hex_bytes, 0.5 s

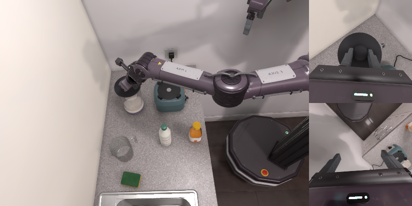R 347 568 709, 0 100 0, -64 0 -77, 110. L -208 761 592, -43 81 40, 67 -1 74, 38. Camera 977, -8 85 53, 100 10 0

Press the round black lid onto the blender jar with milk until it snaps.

8097FB7FD8008008000007FB7FF7F37B97E686777F
